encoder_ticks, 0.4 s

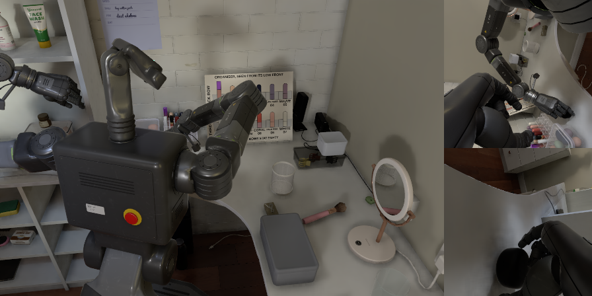R joints 109 7 -128 86 -15 25 57, 467 121 23, 36 35 -87, -70 71 0, 51, tips 15 2 124, 15 92 125, 6 44 74, -10 40 66, -21 39 59. L joints 125 108 -59 136 144 -79 -57, 240 283 351, 59 -11 -80, 4 99 -10, 20, tips 15 -22 125, 16 -71 126, 6 -43 74, -10 -40 66, -21 -39 59. Torso joints 189. Base. Camera -565 -414 862, 79 21 -58, 26 -97 -1
3289,2124,596,3023,1883,2333,2692,51,15,2,124,15,92,125,6,44,74,-10,40,66,-21,39,59,3474,3277,1380,3596,3687,1152,1401,20,15,-22,125,16,-71,126,6,-43,74,-10,-40,66,-21,-39,59,189,0,0,2048

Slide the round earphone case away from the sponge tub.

3289,2124,595,3023,1883,2332,2692,35,15,14,124,15,77,125,6,44,74,-10,40,66,-21,39,60,3474,3277,1380,3596,3687,1153,1401,20,15,-22,125,15,-71,126,6,-43,74,-10,-40,66,-21,-39,59,189,0,0,2048
